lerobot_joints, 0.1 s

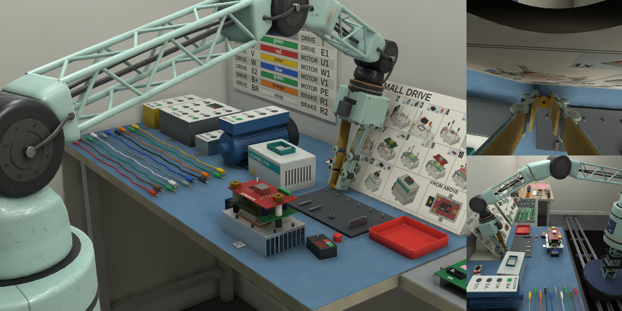R joints -15 76 41 7 78 18, 973 300 29, -29 5 -95, -10 -99 -2, 22. Torso joints 191. Base. Camera -235 -977 734, 53 78 -34, 82 -57 -3
{"j1.pos": -15.2, "j2.pos": 76.3, "j3.pos": 41.2, "j4.pos": 7.5, "j5.pos": 78.3, "j6.pos": 18.4, "grip.pos": 13, "t1.pos": 191.0, "forward.pos": 0.0, "left.pos": 0.0, "turn_left.pos": 0.0}

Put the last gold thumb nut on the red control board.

{"j1.pos": -15.2, "j2.pos": 75.4, "j3.pos": 42.0, "j4.pos": 7.5, "j5.pos": 78.5, "j6.pos": 17.6, "grip.pos": 9, "t1.pos": 191.0, "forward.pos": 0.0, "left.pos": 0.0, "turn_left.pos": 0.0}
